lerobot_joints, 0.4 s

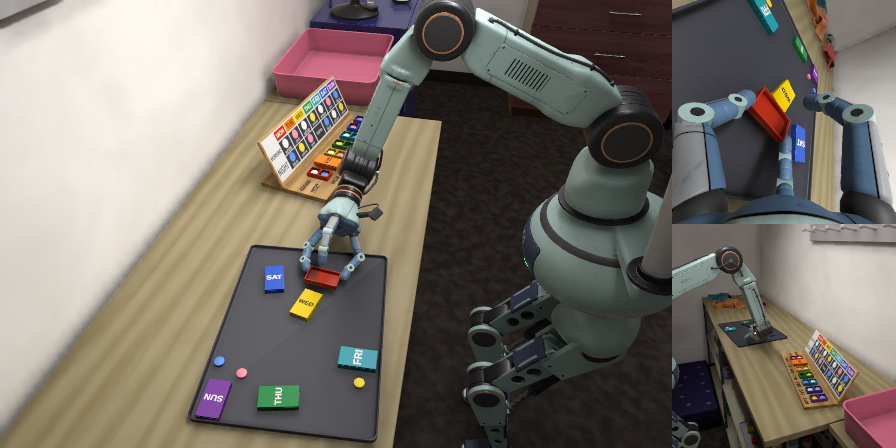R joints 0 51 102 88 69 -101, 479 230 48, 8 93 -36, 88 10 47, 65, tips 0 -44 146, 29 17 145, -37 24 146. Torso joints 272. Base. Camera 305 907 741, 17 -75 -64, -98 -22 0
{"j1.pos": 0.4, "j2.pos": 51.4, "j3.pos": 102.4, "j4.pos": 87.6, "j5.pos": 68.8, "j6.pos": -100.7, "grip.pos": 46, "thumb_x.pos": 0.0, "thumb_y.pos": -43.8, "thumb_z.pos": 145.8, "index_x.pos": 28.7, "index_y.pos": 16.5, "index_z.pos": 145.1, "middle_x.pos": -37.4, "middle_y.pos": 23.7, "middle_z.pos": 146.3, "t1.pos": 271.9, "forward.pos": 0.0, "left.pos": 0.0, "turn_left.pos": 0.0}

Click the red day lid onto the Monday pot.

{"j1.pos": 0.4, "j2.pos": 51.0, "j3.pos": 102.5, "j4.pos": 87.5, "j5.pos": 68.8, "j6.pos": -100.5, "grip.pos": 37, "thumb_x.pos": 0.0, "thumb_y.pos": -37.0, "thumb_z.pos": 144.8, "index_x.pos": 30.4, "index_y.pos": 18.0, "index_z.pos": 145.8, "middle_x.pos": -31.8, "middle_y.pos": 15.1, "middle_z.pos": 145.4, "t1.pos": 271.9, "forward.pos": 0.0, "left.pos": 0.0, "turn_left.pos": 0.0}
